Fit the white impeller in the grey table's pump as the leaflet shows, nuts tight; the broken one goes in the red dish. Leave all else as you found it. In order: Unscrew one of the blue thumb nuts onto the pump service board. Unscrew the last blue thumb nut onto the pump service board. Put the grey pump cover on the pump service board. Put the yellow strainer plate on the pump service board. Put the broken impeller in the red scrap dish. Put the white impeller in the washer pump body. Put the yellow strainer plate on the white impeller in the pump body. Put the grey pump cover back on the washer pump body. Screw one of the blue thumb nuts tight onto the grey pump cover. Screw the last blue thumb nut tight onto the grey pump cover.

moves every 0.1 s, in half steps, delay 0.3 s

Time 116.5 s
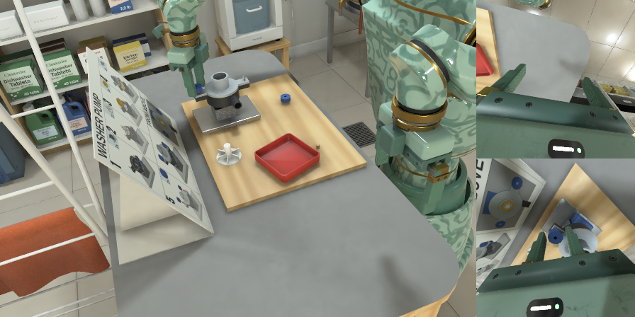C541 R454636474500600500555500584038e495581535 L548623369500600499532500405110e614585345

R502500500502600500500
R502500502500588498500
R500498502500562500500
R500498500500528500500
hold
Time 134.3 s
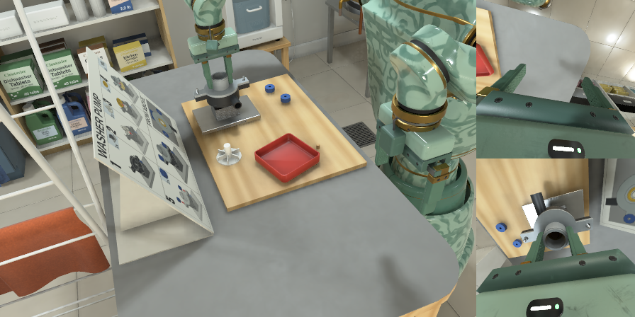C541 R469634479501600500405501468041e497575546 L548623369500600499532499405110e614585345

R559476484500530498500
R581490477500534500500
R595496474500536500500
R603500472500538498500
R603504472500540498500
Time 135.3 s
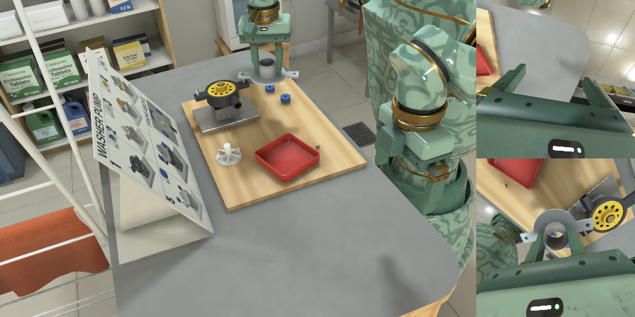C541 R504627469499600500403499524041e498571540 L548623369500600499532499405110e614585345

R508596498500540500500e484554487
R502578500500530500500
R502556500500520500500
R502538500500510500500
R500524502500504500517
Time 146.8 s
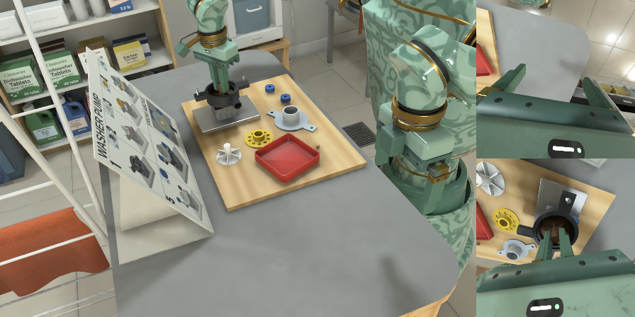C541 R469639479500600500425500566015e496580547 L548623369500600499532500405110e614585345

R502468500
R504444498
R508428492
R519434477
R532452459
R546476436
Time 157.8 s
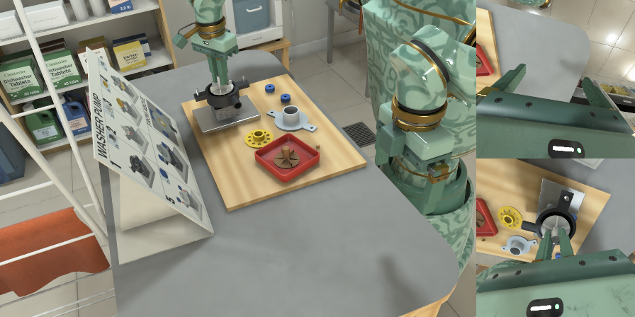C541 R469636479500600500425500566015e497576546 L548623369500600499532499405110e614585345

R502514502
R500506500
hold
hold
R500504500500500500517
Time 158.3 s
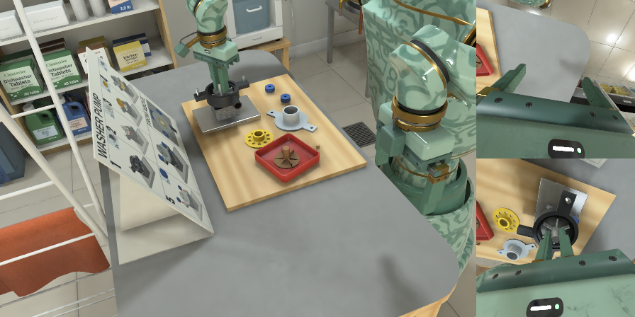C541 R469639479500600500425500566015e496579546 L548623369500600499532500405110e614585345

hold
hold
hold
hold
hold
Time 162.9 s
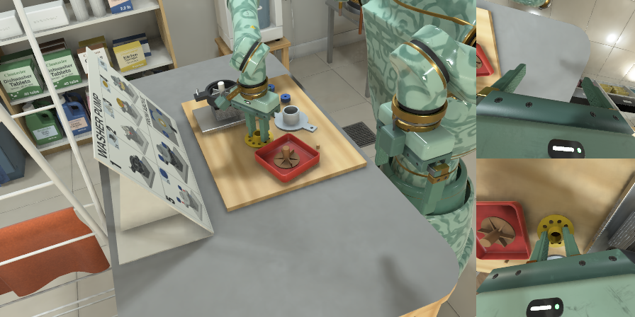C541 R490657452500600500424500565028e494588523 L548623369500600499532500405110e614585345

R496402510
R483408523500500500500
R470422541
R458448560
R447470572
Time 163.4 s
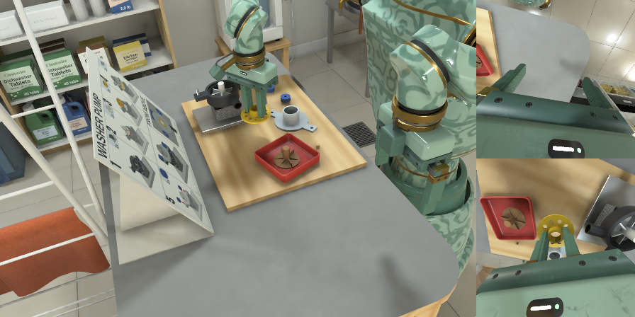C541 R489635453500600500424500565028e497574526 L548623369500600499532500405110e614585345

R441486578
R441498578
R452508564
R466518547
R481524527
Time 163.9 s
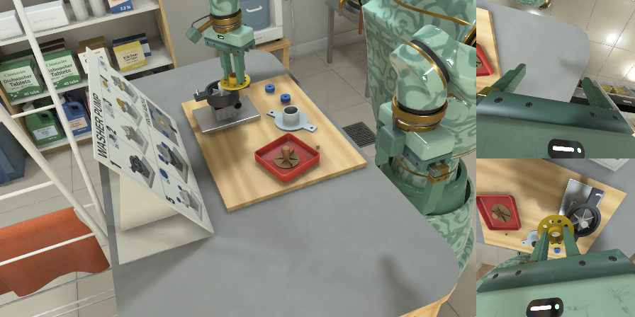C541 R476625471500600500424500565028e498571541 L548623369500600499532500405110e615585345

R494524512
R500516502
hold
hold
hold
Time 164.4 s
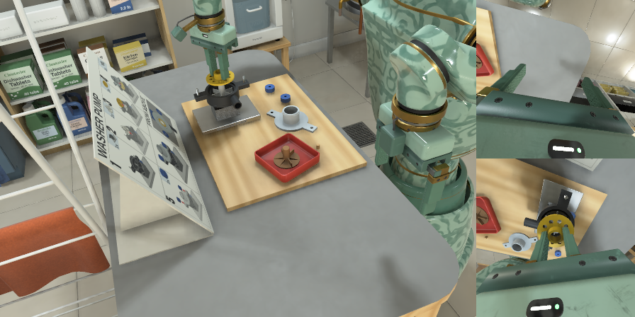C541 R469631480500600500424500565028e498574546 L548623369500600499532500405110e614585345

hold
R500506500
R500514500
R500518500
R500520500
R500520502
R502518502
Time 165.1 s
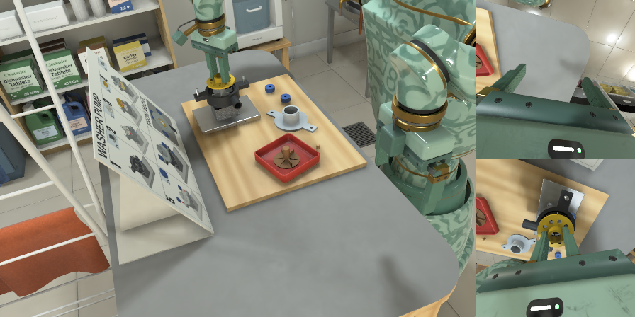C541 R469633479500600500424500565028e497575546 L548623369500600499532499405110e614585345

R502516500
R502514500
hold
hold
hold
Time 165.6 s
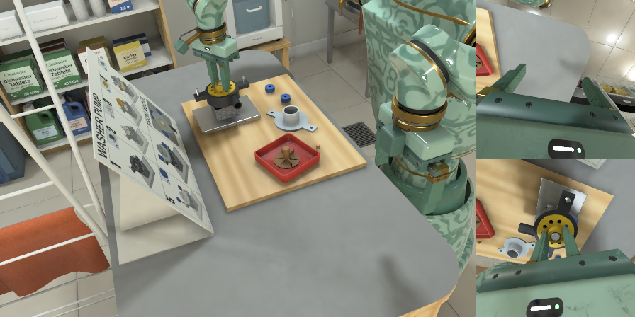C541 R469638479500600500424500565028e496578546 L548623369500600499532499405110e614585345

R500502500500500500516
hold
hold
hold
hold
hold
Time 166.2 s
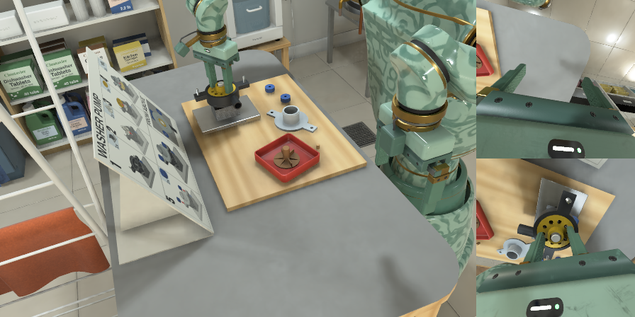C541 R469639479500600500424500565044e496578546 L548623369500600499532500405110e614585345

R502486502
R502470500
R510454498
R522446495500500500504
R546456488
R571476479500498500503
R591492473
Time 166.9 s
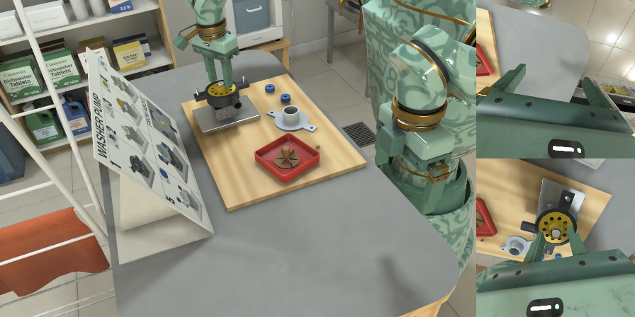C541 R470632479500600500424500565045e498574546 L548623369500600499532499405110e614585345

R601498472500500500504
R605502472
R603510470500500498503
R591534473
R575556479
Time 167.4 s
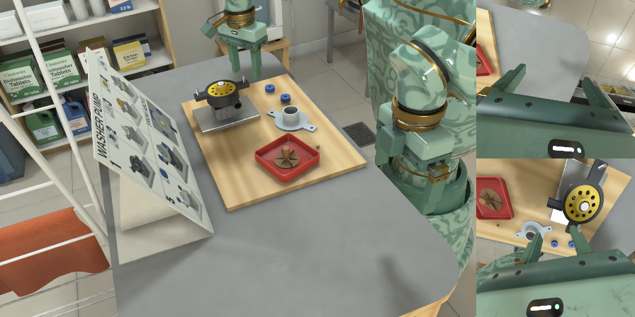C541 R492627473499600500424499565055e499571545 L548623369500600499532500405110e614585345

R551574486
R528580493500500500500
R512564498
R504540500
R502520500
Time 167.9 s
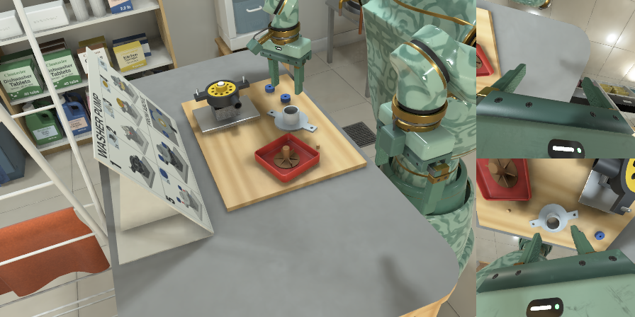C541 R511641467500600500424500565058e495578537 L548623369500600499532499405110e614585345

hold
hold
hold
hold
R498508500
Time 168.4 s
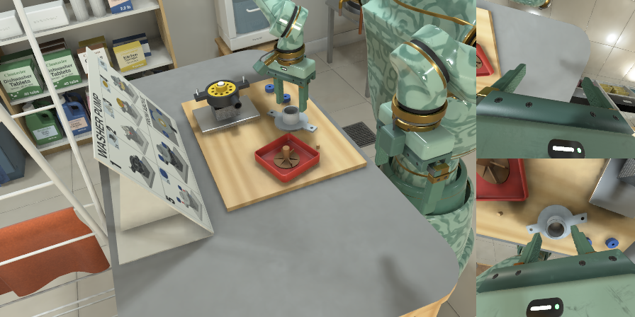C541 R512648467500600500424500564058e494582536 L548623369500600499532500405110e614585345

R498520500
R498530500
R500534500
R500530500
R502522500
R502512502
hold
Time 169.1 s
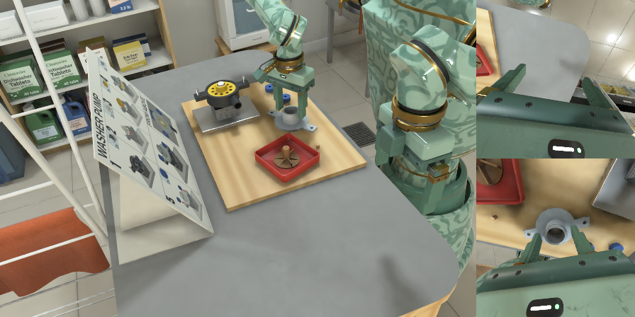C541 R512655467500600500424500564058e493586535 L548623369500600499532500405110e614585345

hold
R500498500500500500460
R500498500500500500460
R500500500500500500460
R502500500500500500490
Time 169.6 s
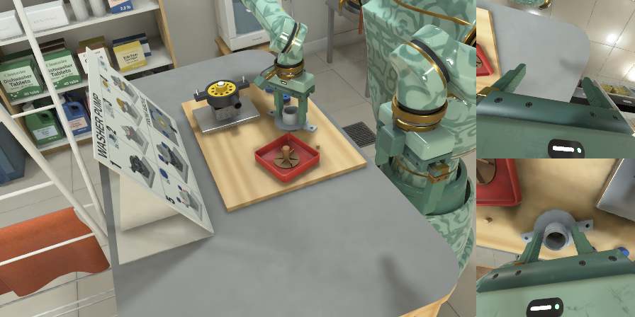C541 R512658467500600500424500564057e493587535 L548623369500600499532500405110e614585345

R502500500500500500490
R502500500500500500490
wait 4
R500486500
R500470500500498500500
R500446500500488500500
R502422502500474500500
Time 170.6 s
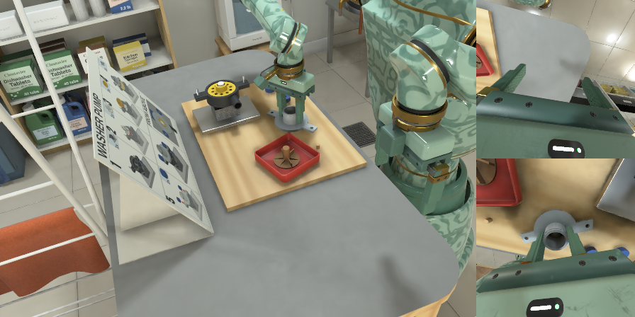C541 R512657467500600500423500564041e493587535 L548623369500600499532499405110e614585345

R500404502500466500500
R496398502500462500500
R482402505500458498500
R466414511500456498500
R441436520500454500500
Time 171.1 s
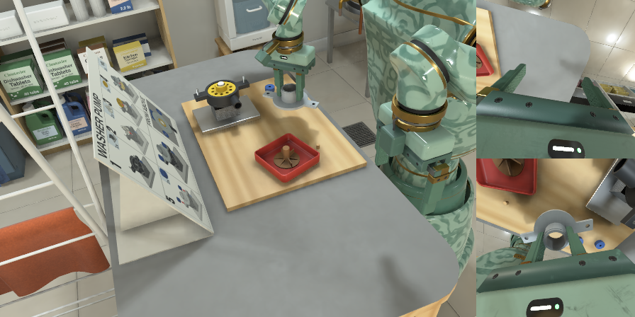C541 R511636467500600500411500545041e497574538 L548623369500600499532500405110e614585345

R419456525500454500500
R407478528500456500500
R401492530500460502500
R401500530500462502500
R405502528500464502500
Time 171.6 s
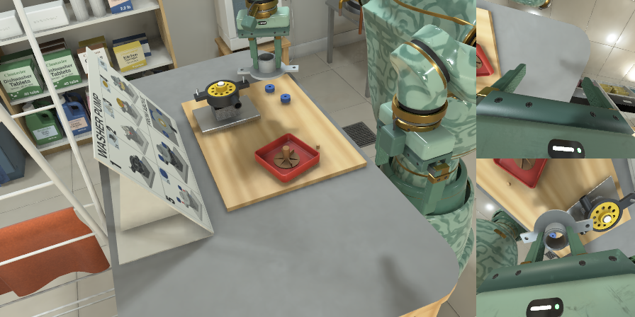C541 R494620472501600500400501505041e501566544 L548623369500600499532499405110e614585345

R419508525500466502500
R439516518500472502500
R466524511500478502500
R486524505500486502500
R498516502500492500500
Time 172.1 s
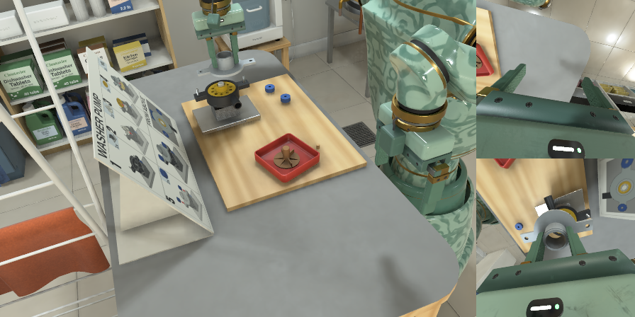C541 R471622479501600500404500473041e500568546 L548623369500600499532499405110e614585345

R500504500500498500500
hold
hold
hold
R502510500
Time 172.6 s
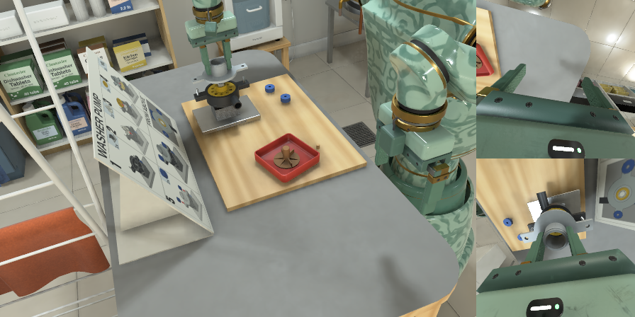C541 R469625479500600500406500467041e499570546 L548623369500600499532500405110e614585345

R502520500
R500528500
R500530500500498500500
R500526500
R502522500
R502518500
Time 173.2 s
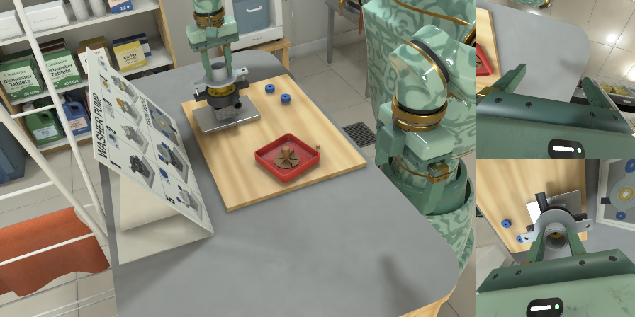C541 R469630479500600500406500467041e498573546 L548623369500600499532499405110e614585345

R500514500
R500508500
hold
hold
R502502502500500498517
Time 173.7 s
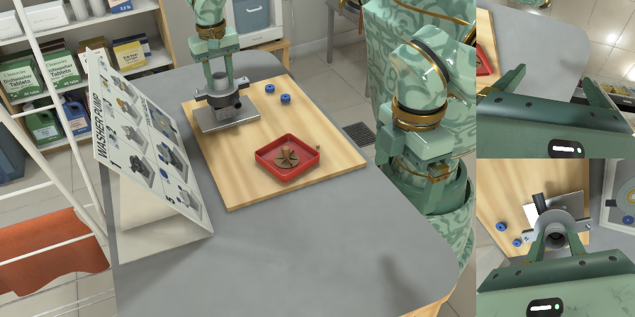C541 R469636479500600500406500466041e497575546 L548623369500600499532500405110e614585345

hold
R502502500
hold
hold
hold
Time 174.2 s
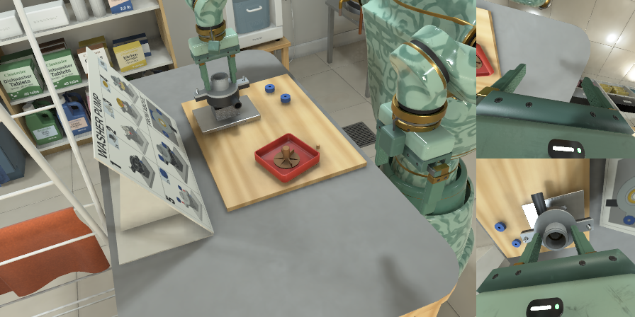C541 R469636479500600500406500466058e497575546 L548623369500600499532499405110e614585345

R500488502
R502472502
R504452502500498500500
R508440504500494500497
R519450515500488500500
R535468529500484500493
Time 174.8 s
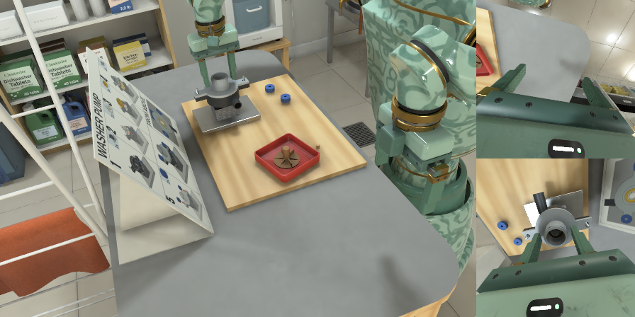C541 R469630479500600500406500465058e498573546 L548623369500600499532499405110e614585345

R554484546500480500500
R572494559500478500495
R580500563500478500500
R580506563500476500495
R574522561500474498500
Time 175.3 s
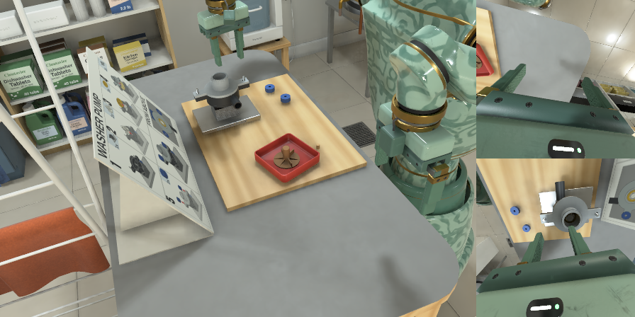C541 R480623489500600500413500451044e503568558 L548623369500600499532500405110e614585345

R566540555502472498500
R551566540502472498500
R533584525502472498500
R516588513500476498500
R506580506500480498500
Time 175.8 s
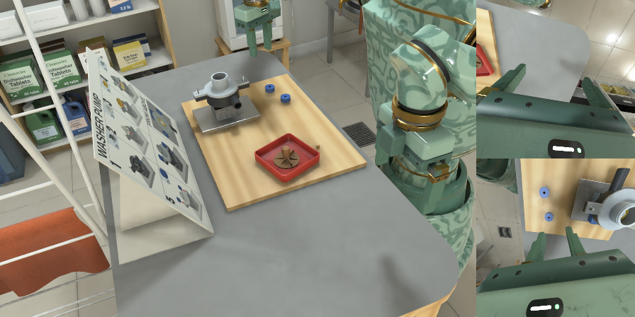C541 R498631503499600500427499432039e508574575 L548623370500600499532500405110e615585345

R502558502500486500500
R502536500500492500500
R502516500
hold
hold
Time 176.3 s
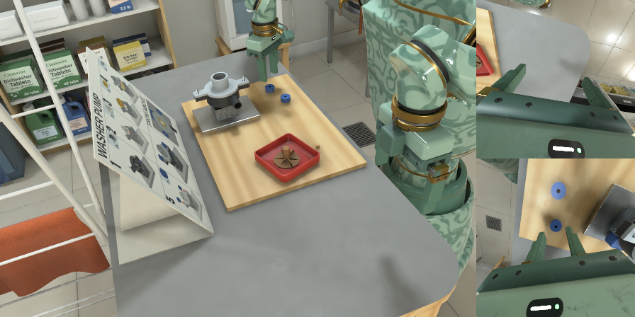C541 R500650505500600500439500421039e505582576 L548623369500600499532500405110e614585345

R500498500
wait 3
R500508500500496500500
R500518500500494500500
R500530500500492500500
R500538500500490500500
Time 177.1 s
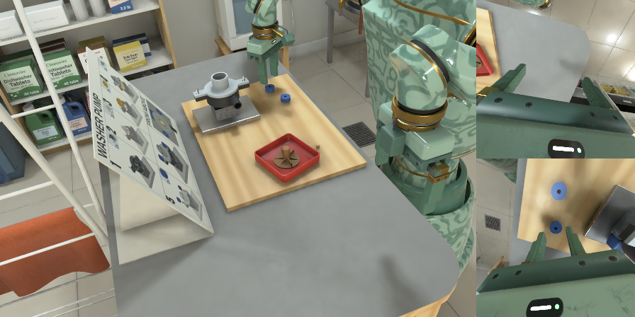C541 R500651505500600500440500420039e505583576 L548623369500600499532499405110e614585345

R500532500
R500522500e496504494
R500510500
R500502500
hold
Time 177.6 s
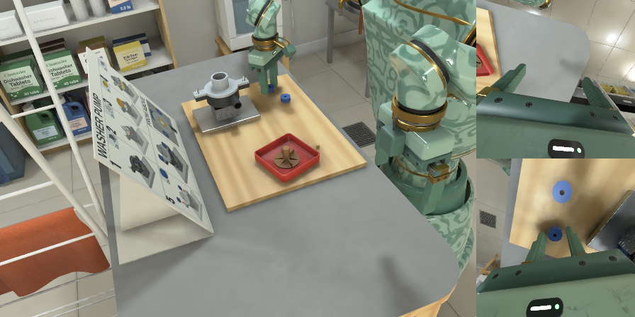C541 R500659504501600500445501417039e503586574 L548623369500600499532499405110e614585345

R502500502500500502461
hold
hold
R500498500
hold
hold
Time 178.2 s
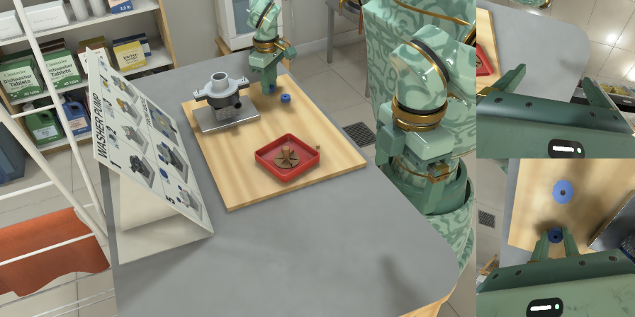C541 R500659505500600500445500417026e504586574 L548623369500600499532499405110e614585345

hold
R500486500
R502468500500498500500
R502442500500494498500
R502418500500488498500
R500400500500486500500
R496394496500484500500
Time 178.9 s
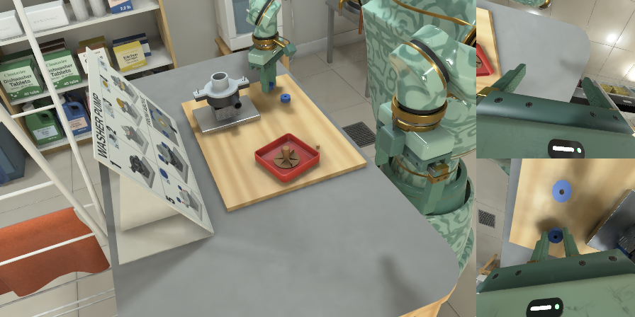C541 R500655505500600500446500416026e505583575 L548623369500600499532499405110e614586345

R482400487500482498500
R463412477500480498500
R439436462500480500500
R422462451500480502500
R410482447500482502500
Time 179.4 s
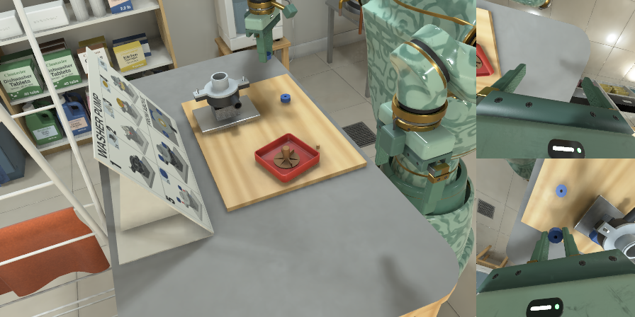C541 R497629503500600500459500409026e508571573 L548623370500600499532499405110e614585345

R406494444500484502500
R404500442500484502500
R406502442498484502500
R406502442498484502500
R410506447500484502500
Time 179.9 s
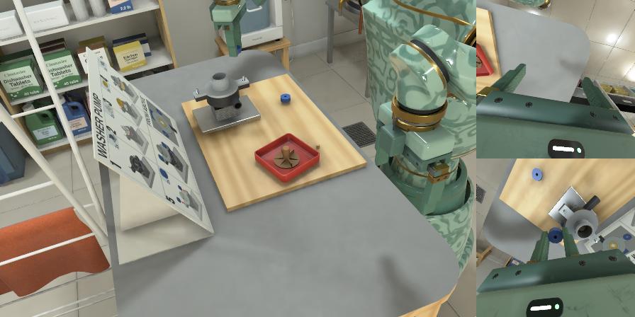C541 R475621489501600500475501403026e502567554 L548623369500600499532499405110e614585345

R428520455500486504500
R447534468500488504500
R471536485500490502500
R488532496500494502500
R496520500
